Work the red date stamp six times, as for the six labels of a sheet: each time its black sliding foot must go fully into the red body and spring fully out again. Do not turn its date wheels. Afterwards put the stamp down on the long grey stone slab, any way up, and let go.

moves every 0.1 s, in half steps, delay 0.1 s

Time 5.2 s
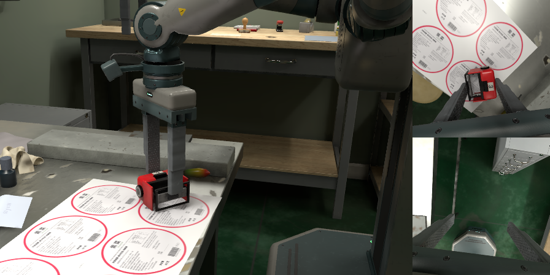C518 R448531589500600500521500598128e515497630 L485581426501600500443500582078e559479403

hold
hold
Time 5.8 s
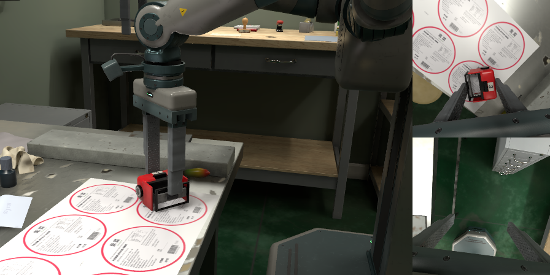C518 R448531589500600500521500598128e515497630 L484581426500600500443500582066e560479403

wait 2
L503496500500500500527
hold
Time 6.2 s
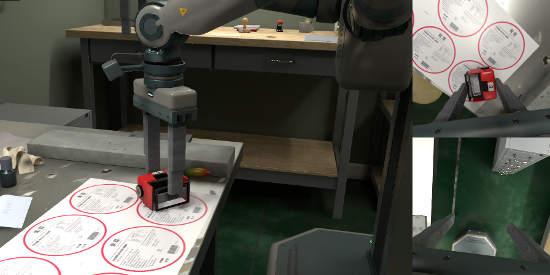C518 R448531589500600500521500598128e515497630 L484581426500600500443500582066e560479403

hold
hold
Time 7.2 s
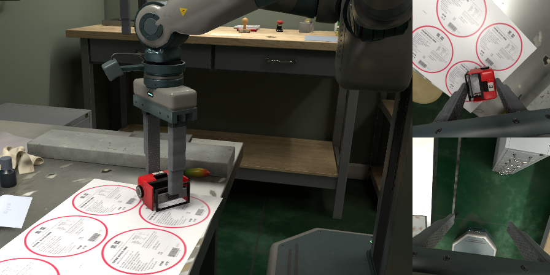C518 R448531589500600500521500598128e515497630 L485581426500600500443500582066e560479403

hold
hold
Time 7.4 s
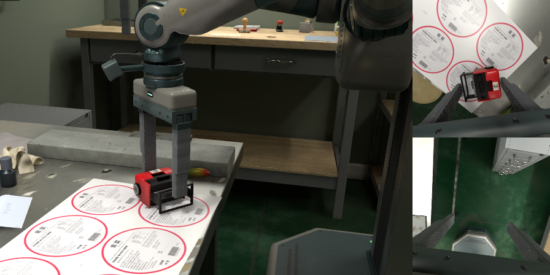C518 R448531589500600500521500598128e515497630 L484581426500600500443500582093e559479403

L504496501500500500463
hold
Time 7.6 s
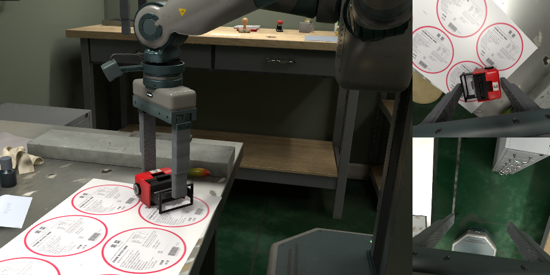C518 R448531589500600500521500598128e515497630 L484581426500600500443500582093e559479403

hold
hold
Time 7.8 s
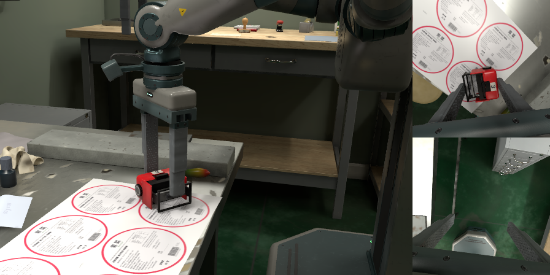C518 R448531589500600500521500598128e515497630 L484581426500600500443500582067e559479403

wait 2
L503496500500500500527
hold
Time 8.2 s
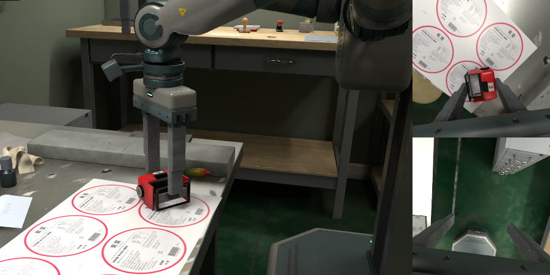C518 R448531589500600500521500598128e515497630 L485581426500600500443500582066e559479403

hold
hold
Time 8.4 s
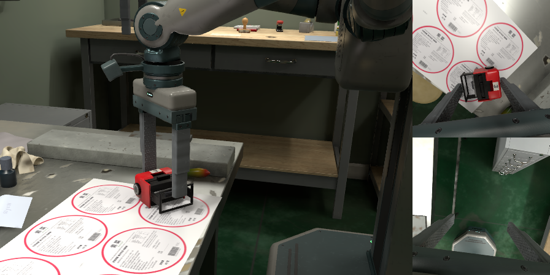C518 R448531589500600500521500598128e515497630 L484581426500600500443500582093e559479403

L504498501499500501463
hold
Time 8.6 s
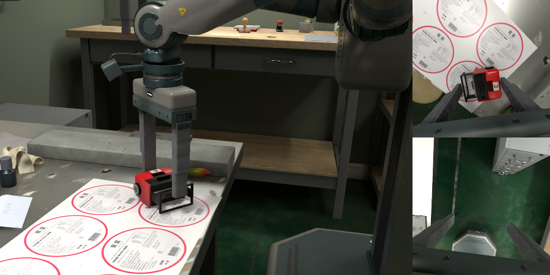C518 R448531589500600500521500598128e515497630 L484581426500600500443500582093e559479403

hold
L501498501500500500500
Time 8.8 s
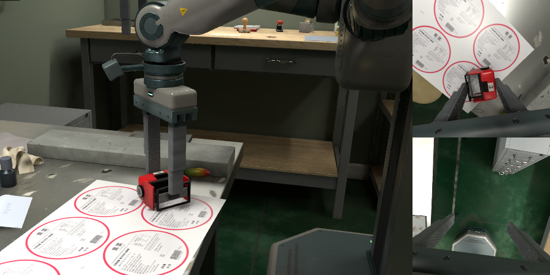C518 R448531589500600500521500598128e515497630 L485581426500600500443500582066e560479403

hold
hold
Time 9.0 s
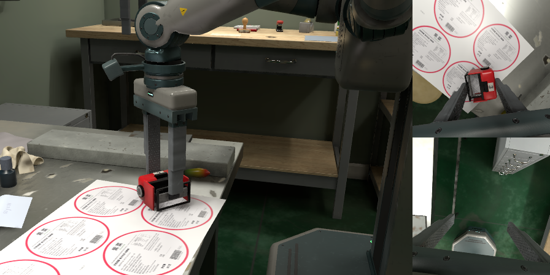C518 R449531589500600500521500598128e515497630 L485581426500600500443500582066e560479403

hold
L503498500500500500527
hold
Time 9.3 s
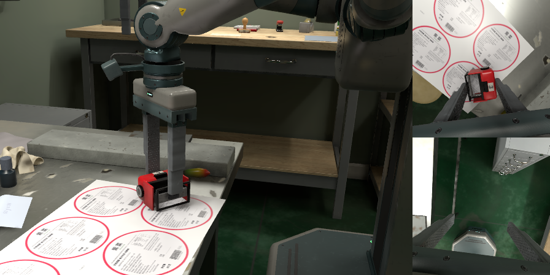C518 R448531589500600500521500598128e515497630 L484581426500600500443500582066e559479403

hold
hold
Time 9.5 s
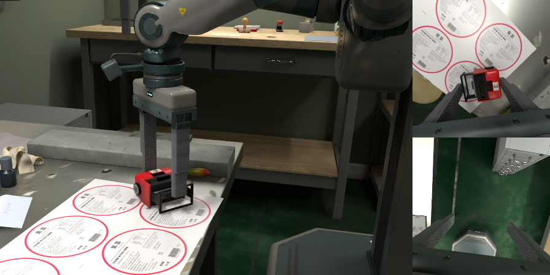C518 R448531589500600500521500598128e515497630 L484581426500600500443500582093e559479403

L504496501500500500463
hold
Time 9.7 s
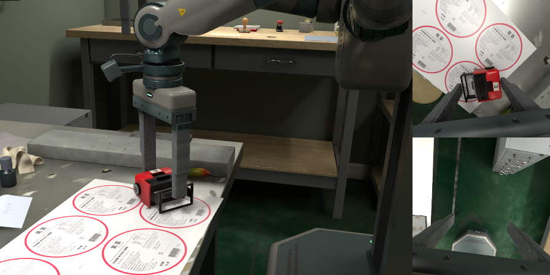C518 R448531589500600500521500598128e515497630 L484581426500600500443500582093e559479403

hold
hold
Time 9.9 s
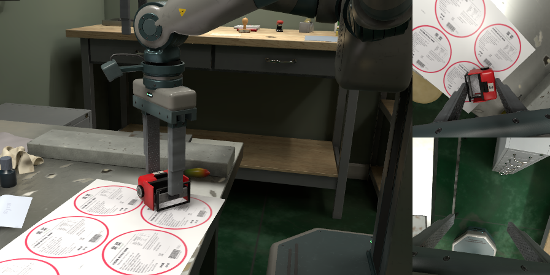C518 R448531589500600500521500598128e515497630 L485581426501600500443500582066e559479403

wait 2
L501496501499500501527
hold
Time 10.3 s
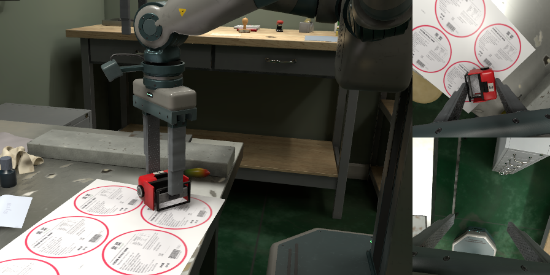C518 R448531589500600500521500598128e515497630 L485581426500600500443500582066e559479403

hold
hold
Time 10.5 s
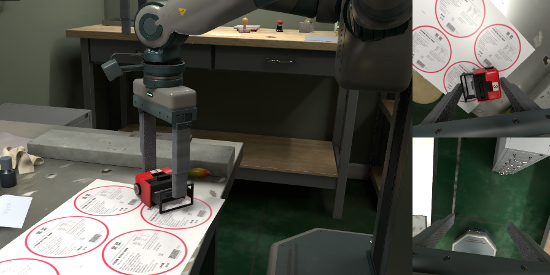C518 R448531589500600500521500598128e515497630 L484581426500600500443500582093e559479403

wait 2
L503498500500500500487
hold
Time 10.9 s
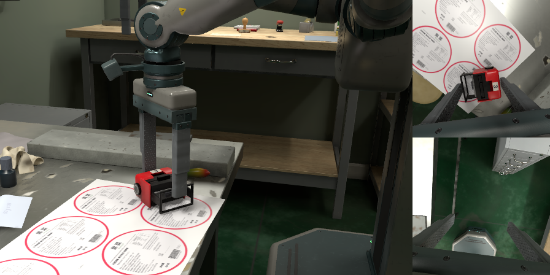C518 R448531589500600500521500598128e515497630 L484581426500600500443500582093e559478403

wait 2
L503486503
L504466507
